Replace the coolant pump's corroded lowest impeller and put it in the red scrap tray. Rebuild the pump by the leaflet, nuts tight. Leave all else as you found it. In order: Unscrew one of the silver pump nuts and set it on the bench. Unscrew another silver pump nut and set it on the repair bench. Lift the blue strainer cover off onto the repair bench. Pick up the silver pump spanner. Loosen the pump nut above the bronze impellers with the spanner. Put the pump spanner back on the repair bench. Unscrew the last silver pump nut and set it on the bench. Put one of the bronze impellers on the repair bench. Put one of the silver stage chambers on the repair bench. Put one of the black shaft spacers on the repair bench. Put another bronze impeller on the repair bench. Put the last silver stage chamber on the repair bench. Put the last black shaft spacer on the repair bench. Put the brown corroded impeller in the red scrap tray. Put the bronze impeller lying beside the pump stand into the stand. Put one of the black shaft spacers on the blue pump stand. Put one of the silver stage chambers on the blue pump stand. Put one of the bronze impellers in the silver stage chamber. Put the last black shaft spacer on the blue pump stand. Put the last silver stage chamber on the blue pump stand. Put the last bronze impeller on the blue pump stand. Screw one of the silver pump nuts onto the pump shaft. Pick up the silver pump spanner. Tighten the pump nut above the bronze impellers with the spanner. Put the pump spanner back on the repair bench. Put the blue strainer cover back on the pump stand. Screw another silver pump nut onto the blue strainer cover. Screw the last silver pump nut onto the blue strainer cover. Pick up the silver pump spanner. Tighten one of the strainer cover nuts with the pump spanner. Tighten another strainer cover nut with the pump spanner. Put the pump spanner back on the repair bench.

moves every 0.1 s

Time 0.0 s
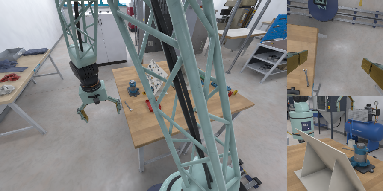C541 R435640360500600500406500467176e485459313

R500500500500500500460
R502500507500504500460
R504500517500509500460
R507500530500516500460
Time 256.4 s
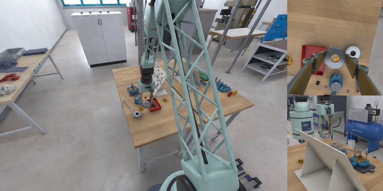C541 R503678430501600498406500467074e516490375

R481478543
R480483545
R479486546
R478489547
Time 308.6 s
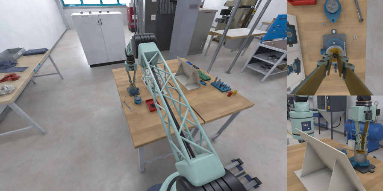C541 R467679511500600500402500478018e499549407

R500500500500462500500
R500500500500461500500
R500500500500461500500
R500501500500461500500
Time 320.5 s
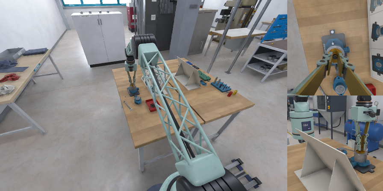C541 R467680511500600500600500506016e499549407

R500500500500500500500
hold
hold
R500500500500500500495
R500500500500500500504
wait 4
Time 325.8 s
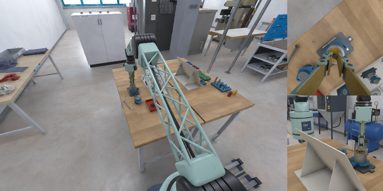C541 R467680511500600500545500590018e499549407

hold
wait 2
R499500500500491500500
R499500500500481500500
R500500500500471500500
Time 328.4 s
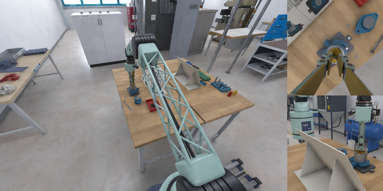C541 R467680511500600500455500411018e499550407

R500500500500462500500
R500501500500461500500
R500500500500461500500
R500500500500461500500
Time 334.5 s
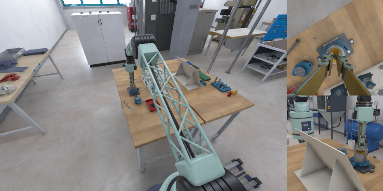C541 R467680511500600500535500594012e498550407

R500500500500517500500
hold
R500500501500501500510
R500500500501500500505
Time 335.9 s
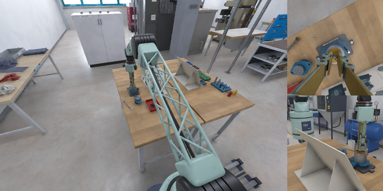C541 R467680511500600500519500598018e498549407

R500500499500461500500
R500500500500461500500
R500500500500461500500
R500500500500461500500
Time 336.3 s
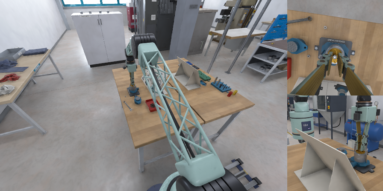C541 R467680511500600501460500592018e499549407

R500500500500461500500
R500500500500462500500
R500500500500462500500
R500500500500461500500
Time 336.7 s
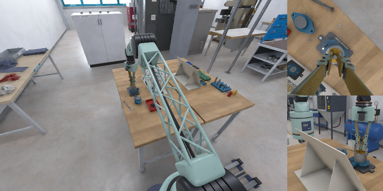C541 R467680511500600501415499553018e499549407

R500500500500461500500
R500500500500461500500
R500500500500461500500
R501500500500461499500
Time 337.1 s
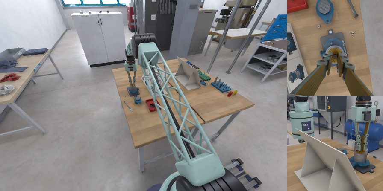C541 R467680511499600500400499495018e499549407

R501500500500461499500
R500500500500462500500
R500500500500462500500
R500500500500461500500
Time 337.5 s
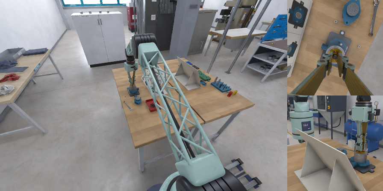C541 R467680511500600500420500440018e499549407

R499500500500461500500
R500500500500461500500
R500500500500461500500
R500500500500461500500
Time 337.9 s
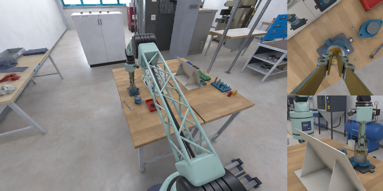C541 R467680511500600500469500405018e499549407

R500500500500462500500
R500500500500461500500
R500500500500461500500
R500500500500461500500
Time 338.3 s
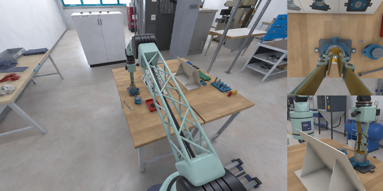C541 R467680511500600500528500404018e499549407

R500500500500461500500
R500500500500461500500
R500501500500462500500
R500500500500462500500
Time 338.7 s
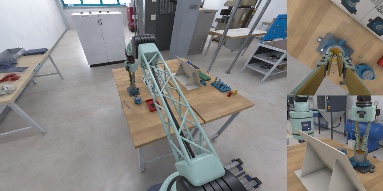C541 R467680511500600500578500437018e499550407

R500500500500461500500
R500500500500461500500
R500500500500464500500
R500500500500473500500
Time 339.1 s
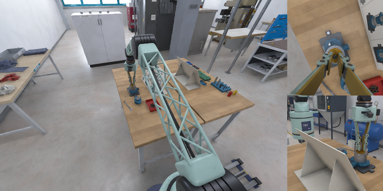C541 R467680511500600500599500484018e499550407

R500500500500483500500
hold
R500500500500499500491
hold
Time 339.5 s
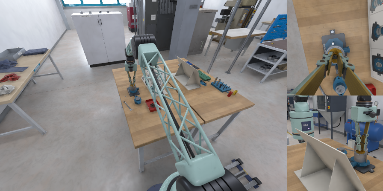C541 R467680511500600500600500506018e499550407

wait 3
R500500500500500500496
hold
hold
R500500500500508500500
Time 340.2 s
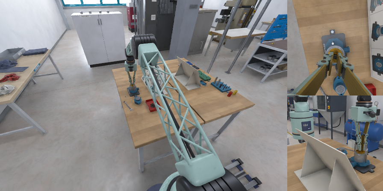C541 R467680511500600500600500505012e499550407

R500500500500518500500
R500500500500528500500
R500500500500536500500
R500500500500539500500
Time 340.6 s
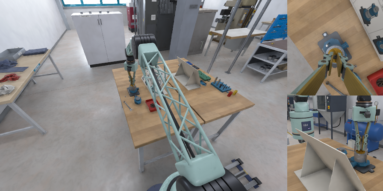C541 R467680511500600500591500459012e499550407

R500500500500539500500
R500500500500539500500
R500500500500539500500
R500500500500539500500
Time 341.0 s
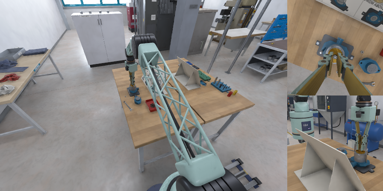C541 R467680511500600500551500414012e499549407

R500500500500539500500
R500500500500539500500
R500500500500539500500
R499500501500538500500
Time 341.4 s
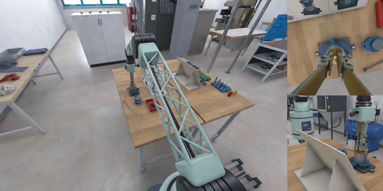C541 R467680511500600500493500400012e499549407

R499500501500538500500
R500500501500539500500
R500500501500539500500
R500500501500539501500
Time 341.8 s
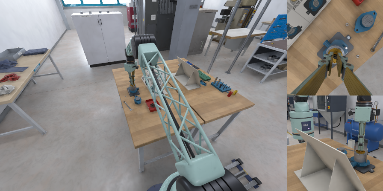C541 R467680511500600500438500421012e499549407

R500500501500539501500
R500500501500539500500
R500500501500539500500
R500500501501539500500
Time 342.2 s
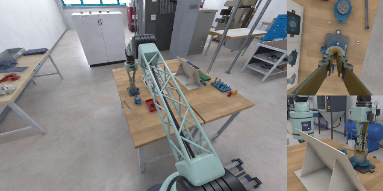C541 R467680511500600500404500471012e499550407

R500500501501539500500
R500500501500538500500
R500500501500539500500
R500500501500539500500
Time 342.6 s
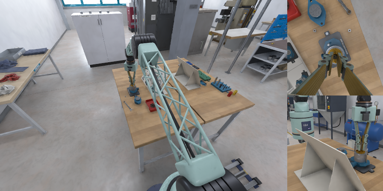C541 R467680511500600500405500530012e499549407

R500500501500539500500
R500500501500539500500
R500500501501539500500
R500500501501539500500
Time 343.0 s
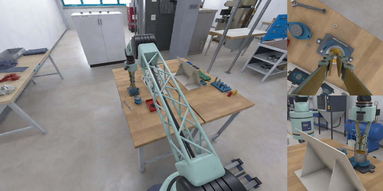C541 R467680511500600500439500579012e499549407

R500500501500538500500
R500500501500539500500
R500500501501539500500
R500500501501538500500
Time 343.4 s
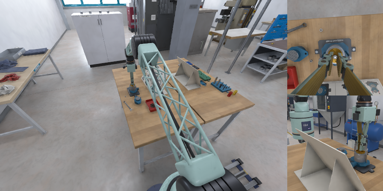C541 R467680511500600500494500600012e498550407

R500500501500530500500
R500500501500521500500
R500500500501512500500
hold
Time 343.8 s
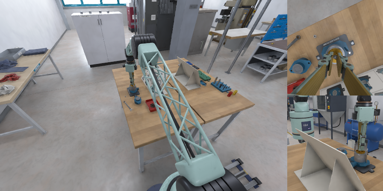C541 R467680511500600500522499598012e498549407

hold
R500500501499500500510
R500500501500500500505
hold
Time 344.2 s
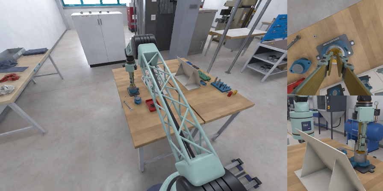C541 R467680511500600500522500598015e498550407

R500500500
hold
hold
hold
R500493500
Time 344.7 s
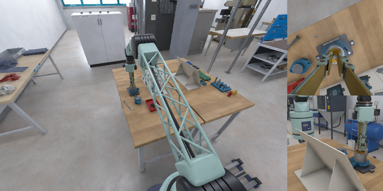C541 R467680511500600500522500598018e498549407

R500483500
R500477497500501500500
R499480493500502500500
R495486480499507500500
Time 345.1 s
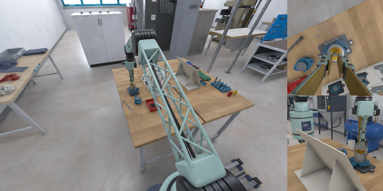C541 R467672510500600501523499597018e499543405

R492490464499513500506
R490493453500516500500
R489496448500518500500
R490502447498519500500
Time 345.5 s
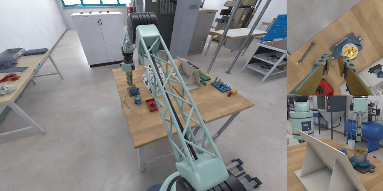C541 R463670491500600502545498589024e496523394

R489506447498519500500
R489511448498518499500
R490517449497517499500
R491526455497516500500
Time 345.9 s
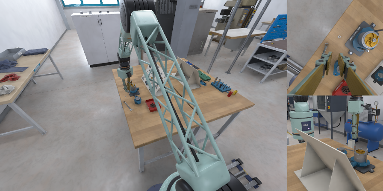C541 R458674468500600502568498573024e492511385

R492534461498514500500
R493541470498510500500
R496545479498507500500
R499540489498504500500
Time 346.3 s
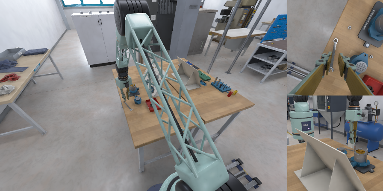C541 R455692455501600501580499560024e486516386

R499528496
R500514498
R500505500
hold
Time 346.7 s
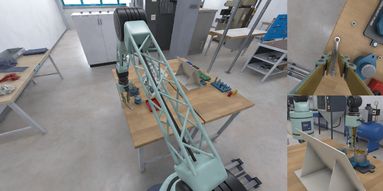C541 R455699453501600500580500560024e484521388

hold
R500507500
R500514499
R499517500
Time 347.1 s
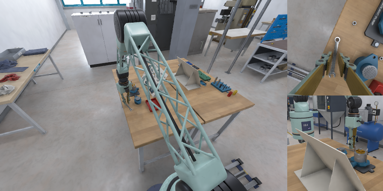C541 R455703453501600500580500560024e484523389

R499514500
R500511500
R500510500
hold
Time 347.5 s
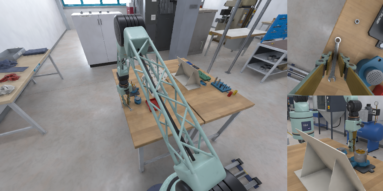C541 R455708453501600500580500560024e483527391

R500503500500500500490
R500503500500500500490
R500503500500500500490
R500502500500500500493
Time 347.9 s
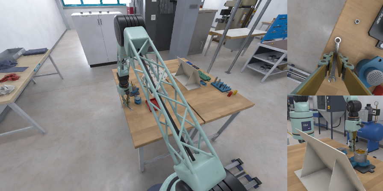C541 R455708453500600500580500560014e483527391

R500502500500500500493
R500502500500500500493
hold
hold
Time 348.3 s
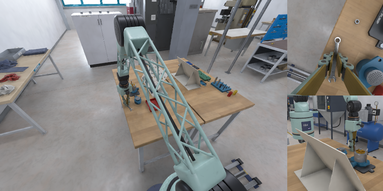C541 R455708453500600500580500560012e483527391

R500491500
R500479500
R500463499
R500454500
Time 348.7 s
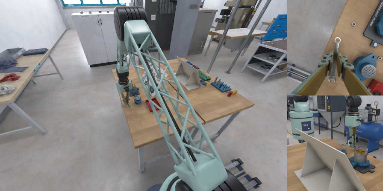C541 R455697453500600501580500560012e485520388

R500452500
R500456501
R502465505499497499500
R504473511499492499500
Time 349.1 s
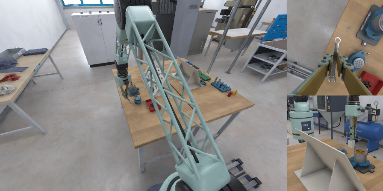C541 R455680454500600501579499561012e488509381

R509480525499483500500
R513484538499475500500
R517488546499470500500
R517492549501467500500
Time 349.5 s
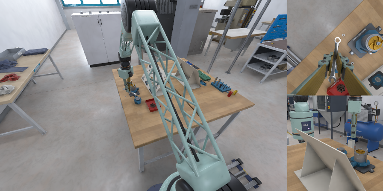C541 R460673468500600498553501585012e493512386

R518495550502467500500
R517497549502467501500
R517498550502467501500
R518499550502467500500
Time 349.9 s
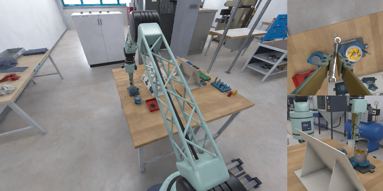C541 R468670490500600498504502600012e499524396

R518501550502466500500
R517502550503466501500
R518503550503467501500
R517504548503468500500
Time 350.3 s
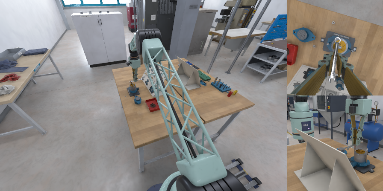C541 R477670514500600498448501586012e504543406

R514509542502473500500
R511512533502479500500
R506513520503487500500
R502513508
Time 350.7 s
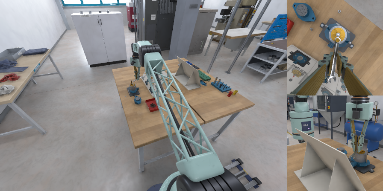C541 R481675525500600499427500569012e507565414

R500507502502499499500
R500503501
hold
hold
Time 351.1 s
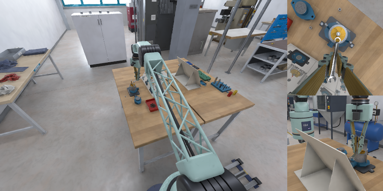C541 R481676526500600500427500568012e507565414

R496502496
R492503491
R491502490
R492500492
